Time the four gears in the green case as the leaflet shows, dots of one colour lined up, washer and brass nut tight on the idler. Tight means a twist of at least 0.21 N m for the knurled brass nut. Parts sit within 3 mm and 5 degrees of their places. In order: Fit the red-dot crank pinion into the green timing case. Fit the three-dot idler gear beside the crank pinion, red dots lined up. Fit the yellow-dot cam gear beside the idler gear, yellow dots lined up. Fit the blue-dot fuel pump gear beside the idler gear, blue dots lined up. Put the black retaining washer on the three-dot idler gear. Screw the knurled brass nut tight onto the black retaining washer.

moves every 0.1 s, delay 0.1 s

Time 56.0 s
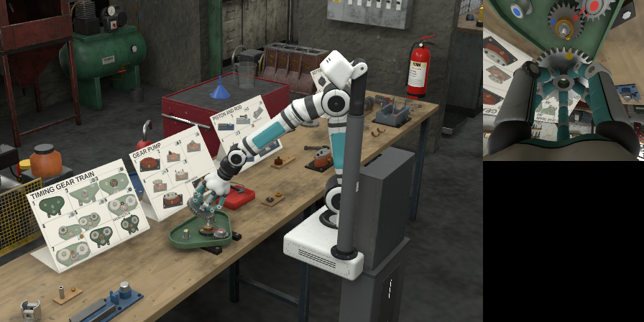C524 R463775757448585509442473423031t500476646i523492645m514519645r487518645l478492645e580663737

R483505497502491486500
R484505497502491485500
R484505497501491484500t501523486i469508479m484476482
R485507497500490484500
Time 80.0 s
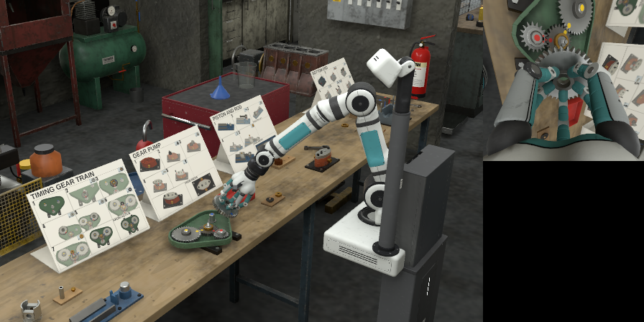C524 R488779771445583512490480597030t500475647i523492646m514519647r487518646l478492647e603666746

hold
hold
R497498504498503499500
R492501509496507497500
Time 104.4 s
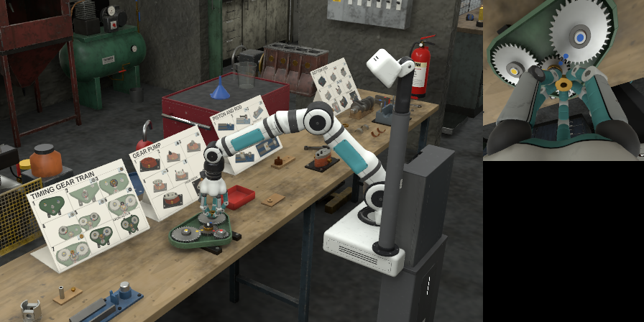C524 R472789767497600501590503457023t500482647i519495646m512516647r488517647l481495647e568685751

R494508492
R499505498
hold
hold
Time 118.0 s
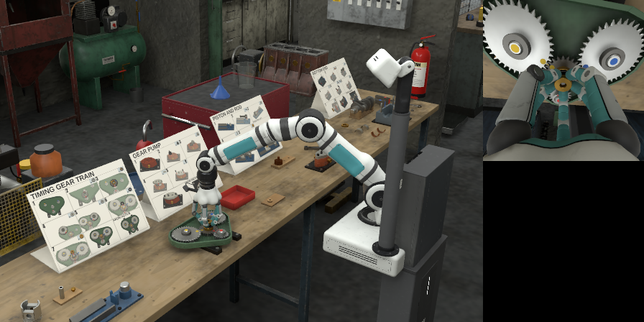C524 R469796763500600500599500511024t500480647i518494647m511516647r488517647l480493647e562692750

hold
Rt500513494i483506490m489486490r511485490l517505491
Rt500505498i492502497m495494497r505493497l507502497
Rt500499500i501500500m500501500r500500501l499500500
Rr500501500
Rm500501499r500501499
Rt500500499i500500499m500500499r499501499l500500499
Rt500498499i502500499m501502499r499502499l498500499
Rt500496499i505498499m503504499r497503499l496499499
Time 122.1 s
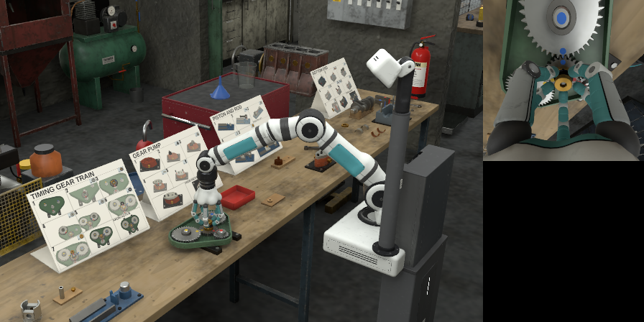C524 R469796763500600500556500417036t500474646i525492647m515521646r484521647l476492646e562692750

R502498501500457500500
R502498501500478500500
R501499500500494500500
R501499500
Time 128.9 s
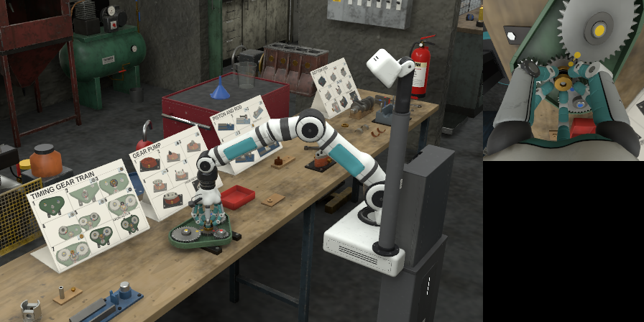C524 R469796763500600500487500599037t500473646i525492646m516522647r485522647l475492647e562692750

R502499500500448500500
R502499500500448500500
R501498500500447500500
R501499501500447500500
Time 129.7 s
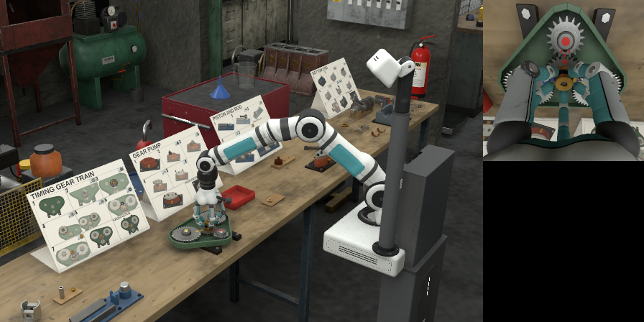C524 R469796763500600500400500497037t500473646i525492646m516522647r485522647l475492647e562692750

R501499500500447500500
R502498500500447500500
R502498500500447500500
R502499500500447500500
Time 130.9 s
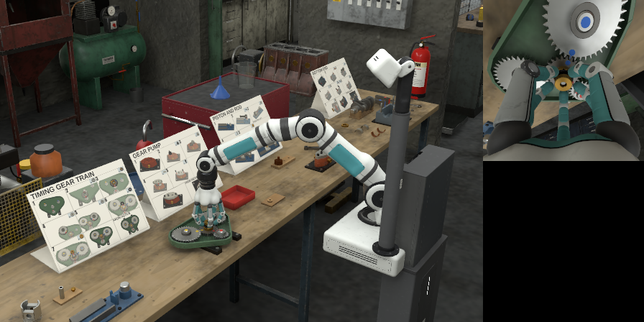C524 R469796763500600500580500440037t500473646i525492646m516522647r485522647l475492647e561692750

R502499500
R502499500500499501500
hold
hold
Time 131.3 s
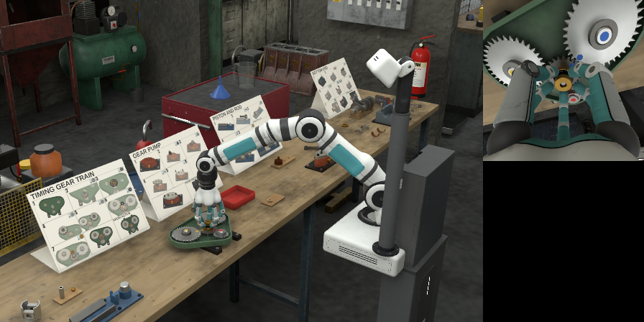C524 R469796763500600500593500463037t500473646i525492646m516522647r485522647l475492647e562692750

Rt500501501i499500501m499498500r501498500l502501500
Rt500505501i496501501m497496500r503495500l505502500
Rt500508500i492502500m495493500r505492500l508503500
Rt500510500i490503500m493491500r506491500l511504500
Rt500506500i494502500m497496500r501499500l501500500
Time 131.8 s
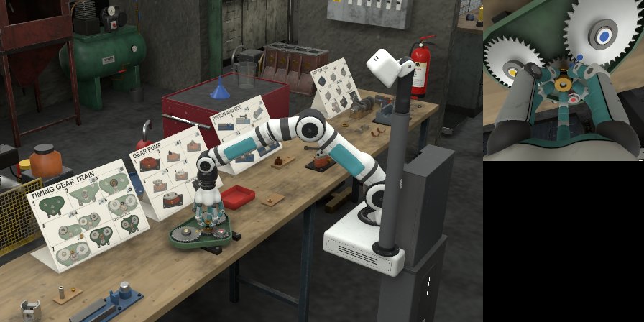C524 R469796763500600500593500463032t500476647i523492647m514519647r486519647l477493647e562692750

Rt500504498i495502497m497496497r504495497l505502497
Rt500509494i488504492m492490492r508488492l513504492
Rt500513492i483506489m489485489r512483488l519506489
R501499500500505500500t500510494i486504492m491488492r510486491l515505492
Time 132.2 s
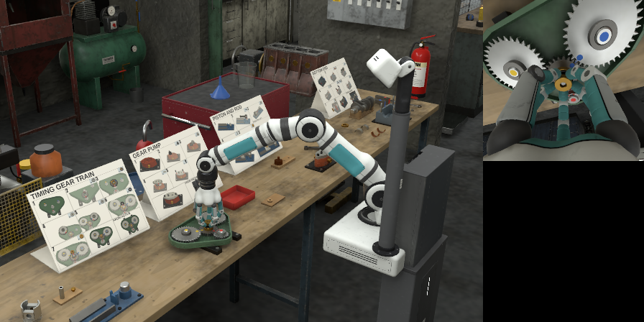C524 R469796763500600500593500463026t500480647i519494647m512517647r487517648l480493647e562692750

R501498500500524500500
R502498500500543500500r509487492
R501498500500551500500t500511495i486506492m490488492r509486491l515505492
R501498500500553500500t500513493i483507490m488486490r511483489l518505490
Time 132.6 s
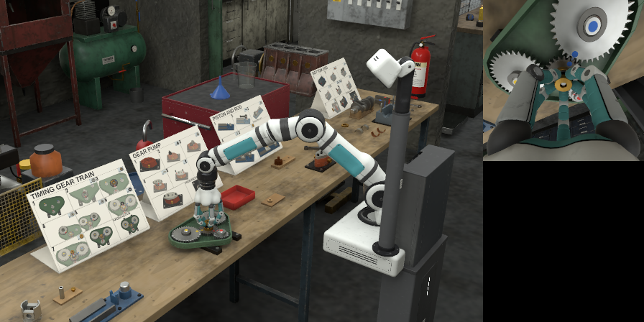C524 R469796763500600500575500434025t500480647i519493647m512516647r488517647l480494647e562692750

R501498500500553500500t500514492i482508488m487484488r512482487l520506488
R501498500500553500500r511482488
R501498500500553500500
R501498500500553500500
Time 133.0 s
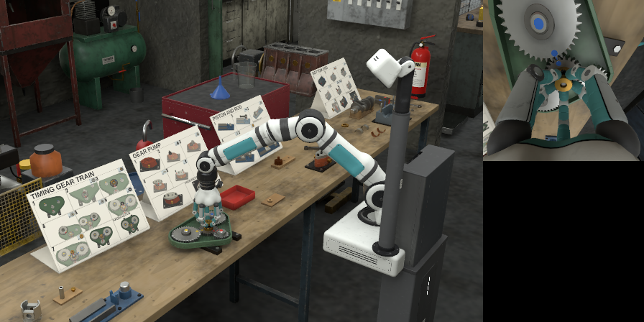C524 R469796763500600500507500400024t500480646i519493646m512516647r489517647l481494646e561692750

R501498500500553500500
R501498500500553500500
R501498501500553500500
R501498501500553500500
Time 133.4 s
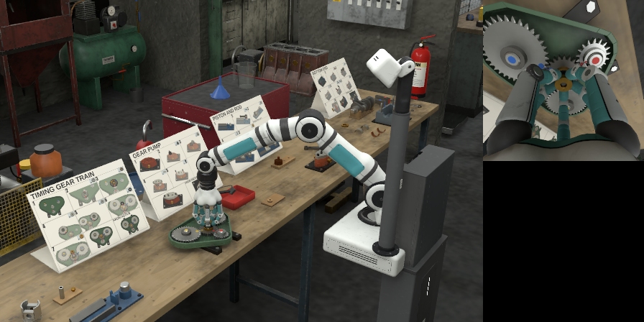C524 R469796763500600500434500425024t500480646i519493646m512516646r488517647l481494646e561692750

R501498501500553500500
R501498500500553500500
R501498500500554500500
R501498501500553500500
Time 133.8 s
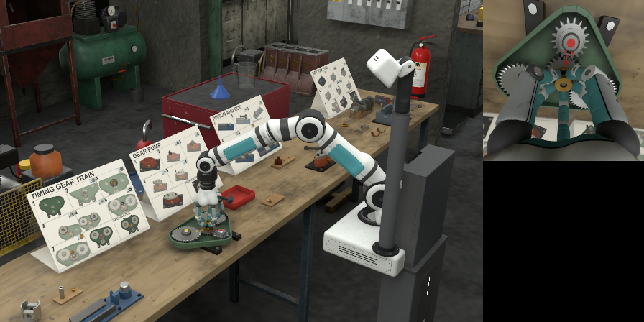C524 R469796763500600500401500484024t500480646i519493646m512516646r488517647l481494646e561692750

R501498501500553500500
R501498501500553500500
R501498501500553500500
R501498501500553500500t500514493i482508489m487485489l519506489
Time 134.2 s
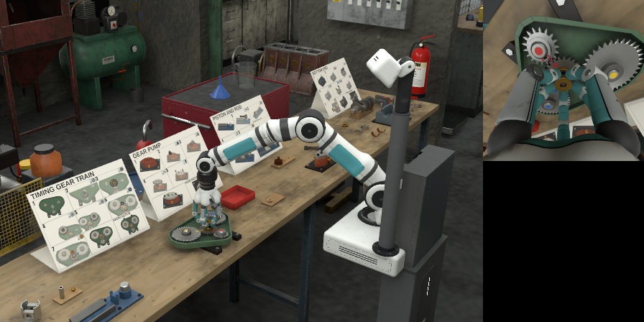C524 R469796763500600500425500567024t500480646i519493646m512516646r488516647l481494646e561692750

R502498501500553500500
R502498501500553500500
R502498501500553500500
R502498500501553500500
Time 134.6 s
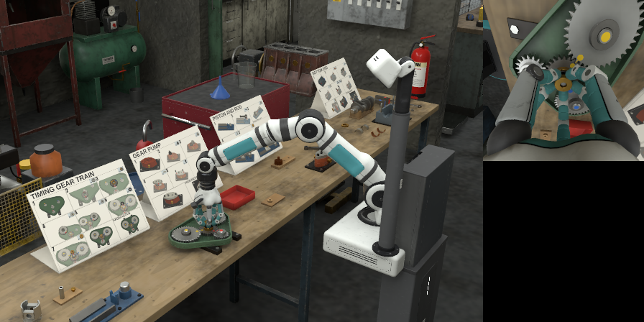C524 R469797763500600500495500600024t500480646i519494646m512516646r488516647l481493646e561692750

R501498500501553500500
R501498500500553500500
R502498501500553501500
R502498501500553501500
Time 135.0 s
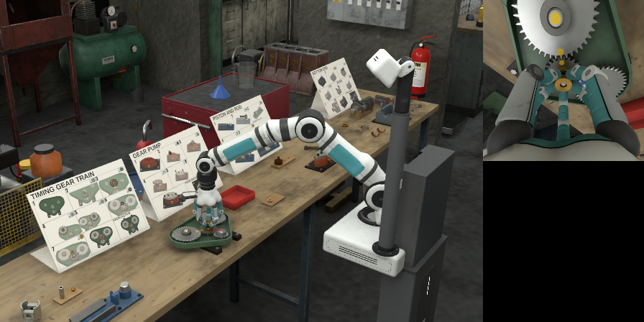C524 R469797763500600500567500574024t500480646i519494646m512516646r488516647l481493646e561692750

R501498500500553500500
R501498500500538500500
R501498500500516500500
Rt500513493i482506490m488485489r511483489l518507490
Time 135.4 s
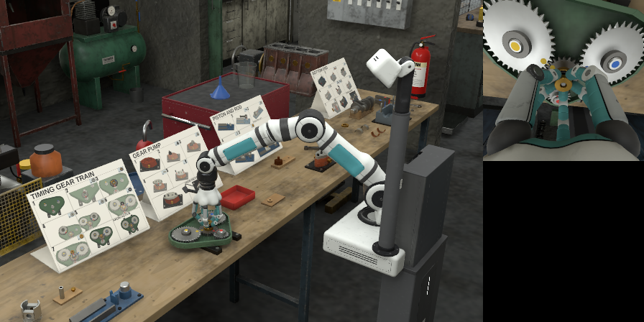C524 R469797763500600500599500513024t500480646i519494646m512516646r488516647l481493646e561692750

R502498500500500500500t500510495i487504493m491489492r508487492l513506493
Rt500509496i488504494m492490493r508489493l512505494
Rt500504498i495502497m496495497r504495497l506502497
Rt500500499i500501500m500499500r501500500l501500500
Rt500499500i501500500m500501500r499500500l500500499
R501498501r499500500l500500499
Ri500500499m500501499r499500499l499500499
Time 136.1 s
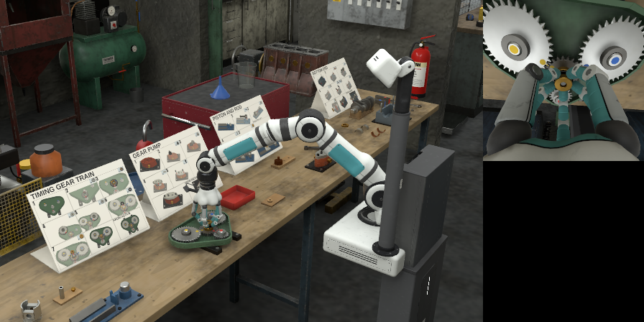C524 R469796763500600500599500510028t500478647i521493647m513517647r487518647l479493647e561692750

Rt500499499i501500499m501501499r499501499l499500499
Rt500496499i504499499m503503499r498503499l496499499
Rt500495499i504499500m502503500r498504499l496499500
Rt500497500r498503500l497499500
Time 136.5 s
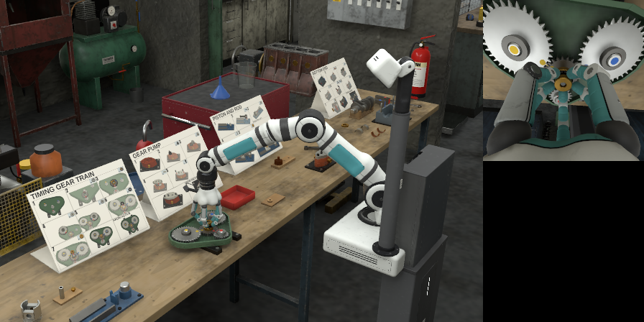C524 R469796763500600500599500510032t500476646i522493646m514519646r485519646l477492646e561692750

hold
R502499500500485500500r500500501
R502499500500464500500
R501499500500452500500
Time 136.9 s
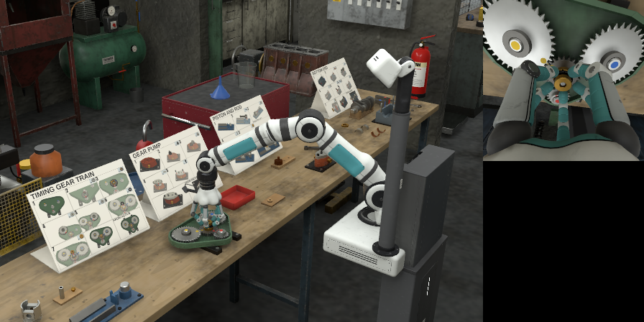C524 R469796763500600500597500526036t500474646i524492646m515521646r484522647l475491646e561692750

R501499500500449501500
R502499500500449501500l500501500
R502498500500449500500
R501498500500449500500
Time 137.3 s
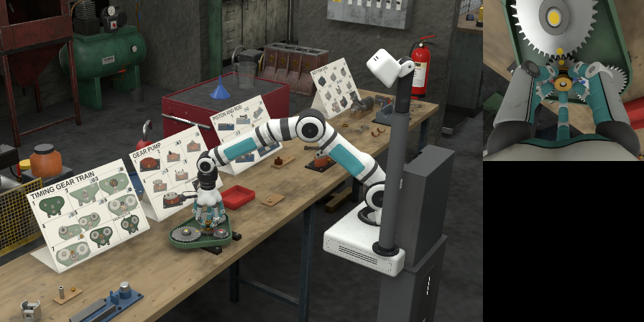C524 R469796763500600500560500580036t500474646i524492646m515521646r484521647l475491646e562692750

R501499500500449500500
R501499500500449500500
R501499500500449500500
R501499500500449500500
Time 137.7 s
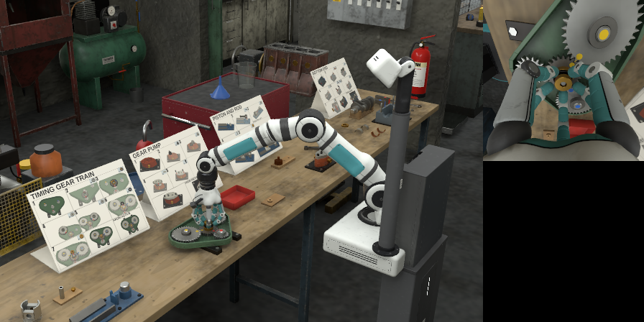C524 R469796763500600500479500598036t500474646i524492646m515521646r484521647l475492646e561692750

R502499500500449500500
R502498500500448500500
R501498501500448500500
R501499501500449500500
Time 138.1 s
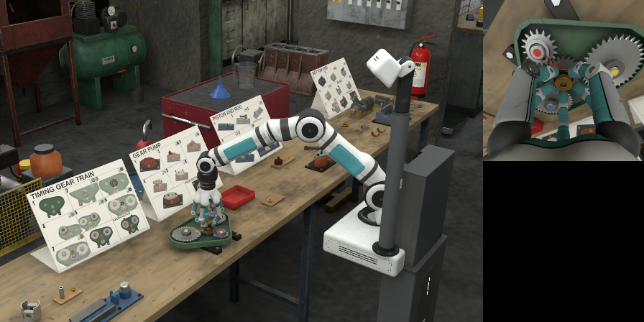C524 R469796763500600500417500556036t500474646i524492646m515521646r484521647l475492646e562692750

R501499500500449500500
R502499500500449500500
R502498500500449500500
R501499500500449500500
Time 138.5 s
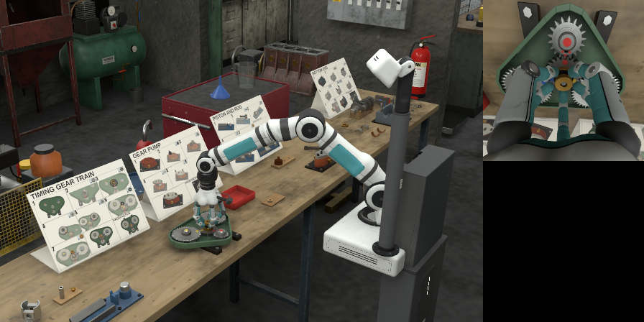C524 R469796763500600500400500493036t500474646i524492646m515521646r484521647l475492646e562692750

R501499500500449500500
R501499500500449500500
R502498500500449500500
R502499500500464500500
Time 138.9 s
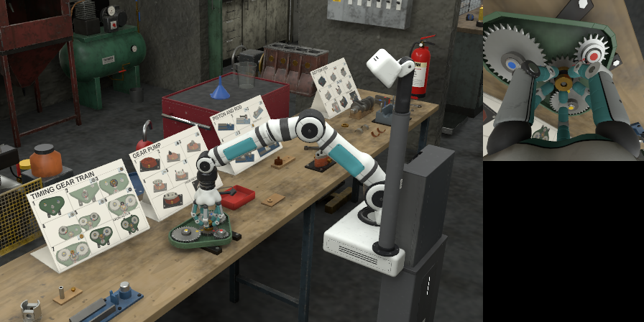C524 R469796763500600500433500426036t500474646i524492646m515521646r484521647l475492646e561692750

R502499500500484500500
hold
hold
hold
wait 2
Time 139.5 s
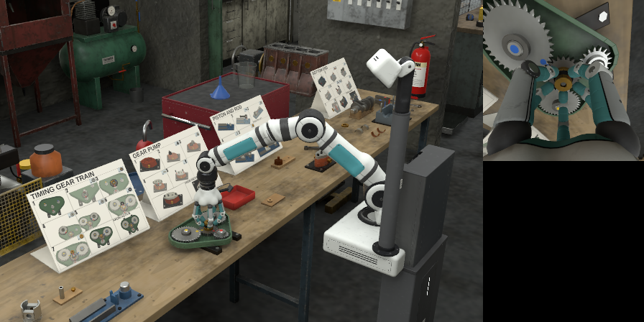C524 R469796763500600500460500408036t500474646i524492646m515521646r484521647l475492646e561692750

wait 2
Rt500501500i499500500m499499500r502497499l501500500
Rt500505500i495501500m497496500r504495499l505501500
Rt500508501i492502501m495493501r506492500l508502501
Rt500511500i490503500m494491500r506492500l510503500
R502498501t500502500i499501499m500499499r501499499l501500499
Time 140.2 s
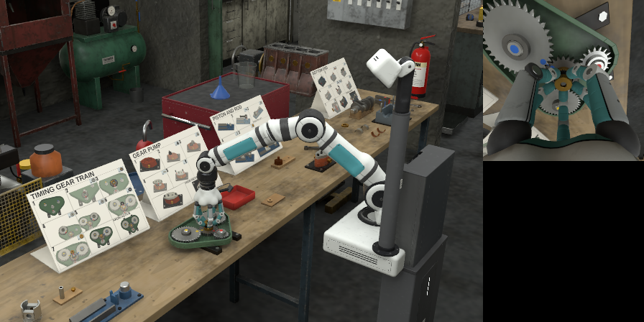C524 R469796763500600500460500408027t500479647i520493647m512518647r487517647l479493647e561692750

Rt500504496i492503494m495493494r506493494l507502495
Rt500509493i486505490m491487489r510486489l514505490
Rt500508495i488504493m492488492r509487491l512504493
R502498500500506501500t500509495i487504493m492488492r510487491l513504493
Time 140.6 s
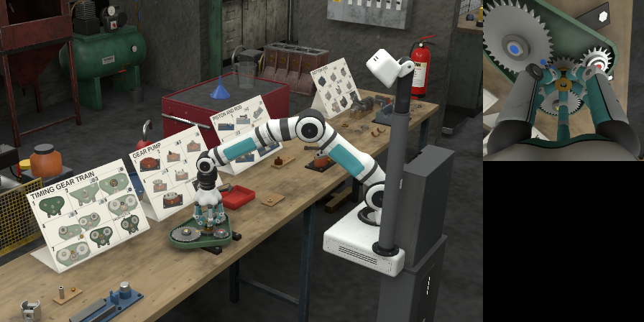C524 R469796763500600500460500408025t500480646i519494646m512517646r487517646l480493646e561692750

R502497500500523500500t500510495i485505492m491487491r511486490l514505492
R501497501500539500500t500511494i484505491m490486490r511485489l515505491
R501497501500547500500m489486490
R502497500500548500500i484506490
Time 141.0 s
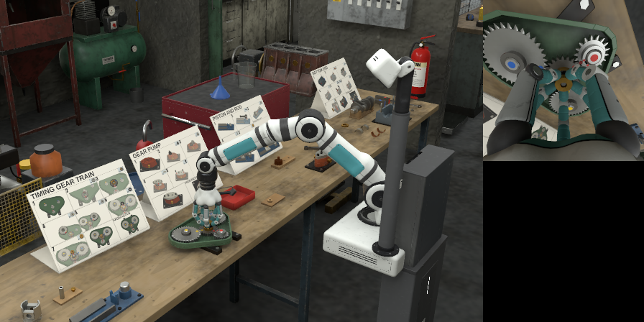C524 R469797763500600500428500431024t500480646i519493646m512516646r488517646l481494645e561692750

R502497501500547500500
R502497501500547500500
R502497501500548500500
R502497501500548500500
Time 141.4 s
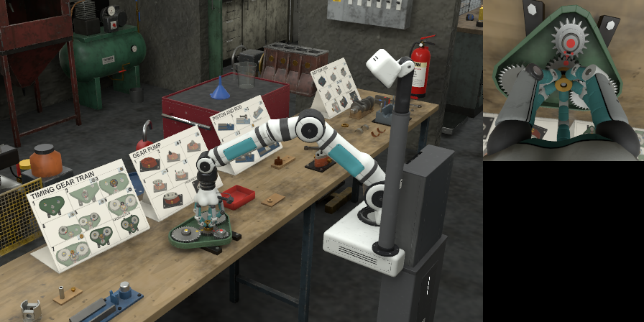C524 R469797763500600500401500485024t500480645i519493645m512516646r488517646l481494645e562692750

R502497501500548500500
R502497501500547500500
R502497501500547500500
R502497501501544500500i484507491m488487490r509484490
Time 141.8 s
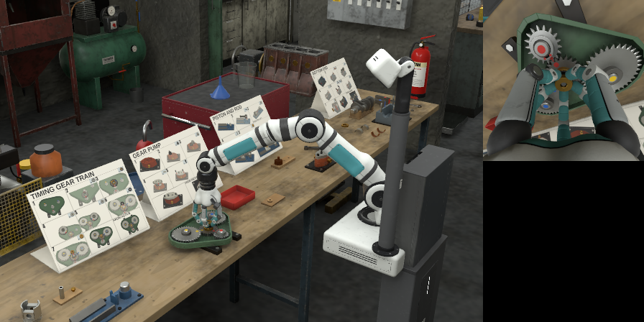C524 R469797763500600500415500553024t500480645i519493646m512516646r489517646l481494645e562692750

R502497501501533500500
R502497501500522500500
R502497501500518501500
R502497501500517500500
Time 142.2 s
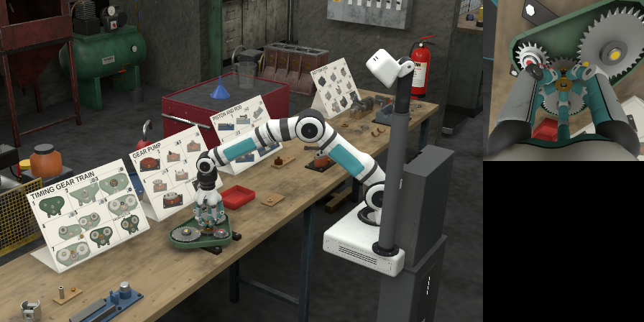C524 R469797763500600500451500587024t500480646i519493646m512516646r488516646l481494645e561692750

R502497501500517500500
R502497501500517500500
R502497501500517500500
R502497501500517500500
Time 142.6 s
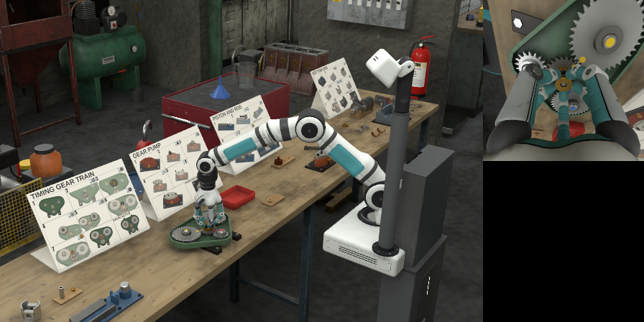C524 R469797763500600500477500597024t500480646i519493646m513516646r489517646l481494645e562692750

R502497501500517500500
R502497501500517500500i485509490m486488490l514503492
R502497501500517500500
R502497501501517500500i485511490m485489490r507483490l515501492
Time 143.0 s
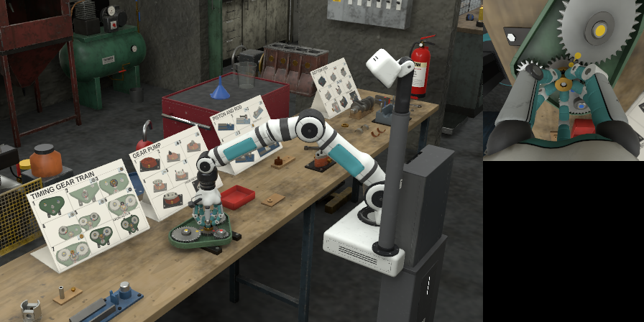C524 R469797763500600500498500600024t500480646i519492646m513515645r490517646l481495645e562692750

R502497501501517500500
R502497501500517500500
R502497501500517500500
R502497501500516500500i486512490m484490490r505482490l515500492
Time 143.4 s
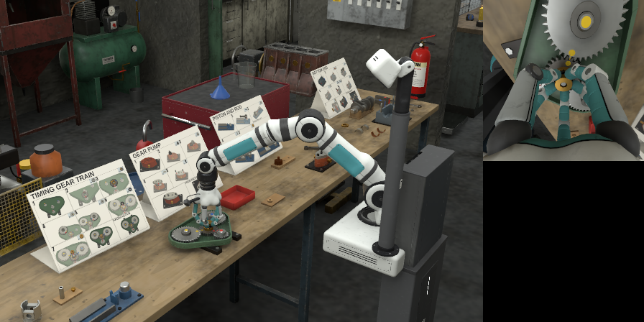C524 R469797763500600500525500597024t500480646i519492645m514515645r490517646l480495645e562692750

R502497501500510500500
Ri486513490m482492490r504481490l516497492
hold
hold
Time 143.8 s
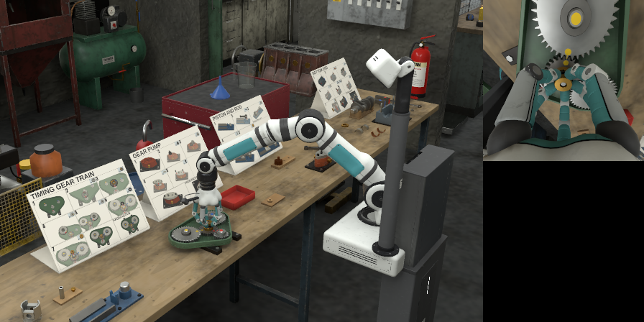C524 R469797763500600500535500594024t500479646i519492645m514515645r491518645l480496645e561692750

R502497500500507500500t501513493i485514490m485489491r503480490l517496492
R502497500500514500500t501514492i485514489m485489490r503479489l518496491
R502497500500517500500t501514492
R502497500500516500500t501514492m485488490l519496491
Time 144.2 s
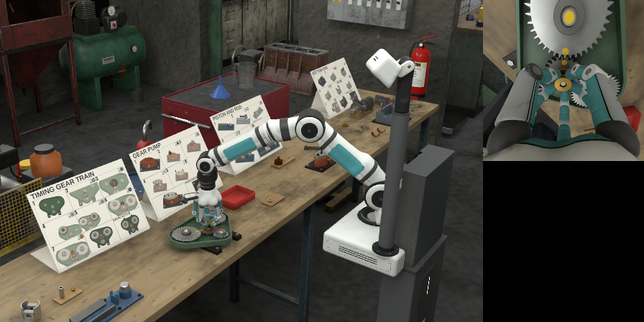C524 R469797763500600500546500589024t500479646i519492645m511516645r490516645l480496645e562692750

R501497500500511500500
Rt501514492i483512489m488487490l517500491
hold
hold
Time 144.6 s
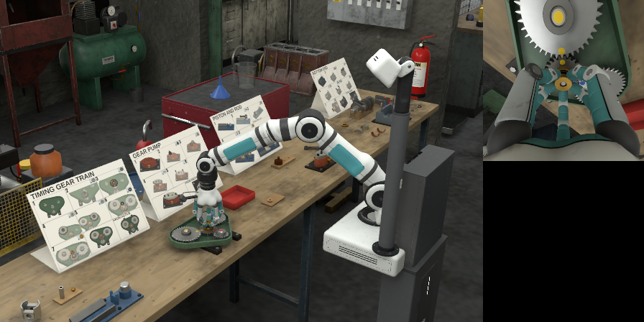C524 R469797763500600500556500583024t500479646i520495645m510517645r488515645l481493645e561692750

Rt501514492i483510489m488486490r508483490l517501491
hold
R501496500t501514492i482509489r510484490
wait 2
Rt500507496i491505495m494492495r505492495l509501496
Rt500499500i500501500m500499500r500499500l501500500
Ri501500500m500501500r499500500l500499500
Rm500501500r499500500l500499500
Rt500499499i501500499l500499499
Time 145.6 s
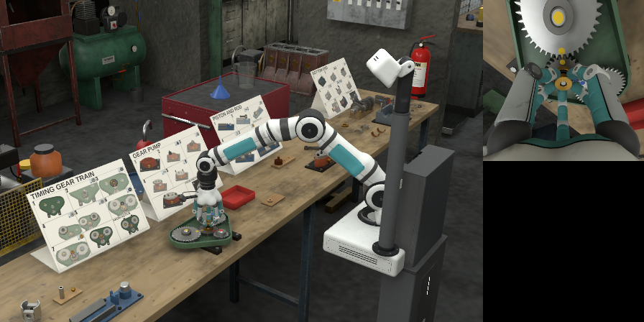C524 R469796763500600500556500583027t500478646i521494646m512518646r486516646l479493646e561692750

Rt500499500m500500499r500500499l499499499
Rt500495500i505498500m503504499r497504499l496498499
Rt500491501i508497501m507508500r495510499l490497500
Rt500491501i509496501m508509501r495511500l490498501
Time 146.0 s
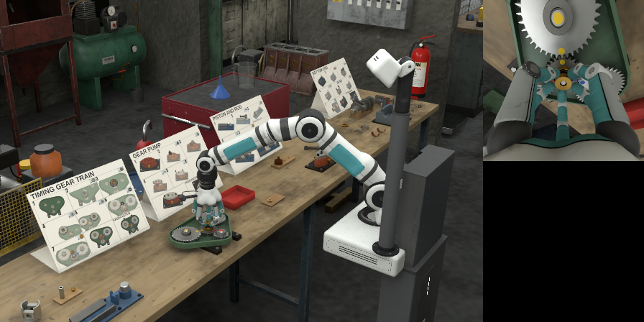C524 R469796763500600500557500582030t500476645i523494645m512519646r484517646l478492645e561692750

Rm506506501r497508501
hold
Rt500499500m501500500
R502494500t500499500
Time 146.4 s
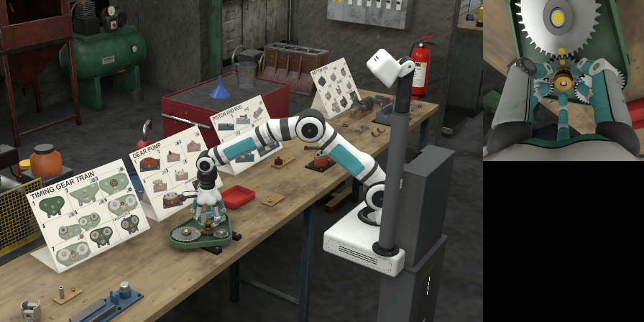C524 R469796763500600500557500582050t500467646i531490646m520527646r480527646l469490646e561692750

R502484500
R509475500501500503500
R522472500501500508500
R532472500502501512500
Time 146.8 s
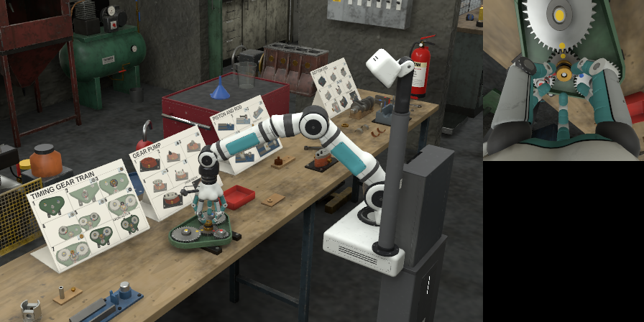C524 R471789763497600501557501582051t500467646i532490646m520527646r480527646l469490646e565689750

R536475500502501515500
R535479500502501517500
R534480500502501517500
R534480499503501517500
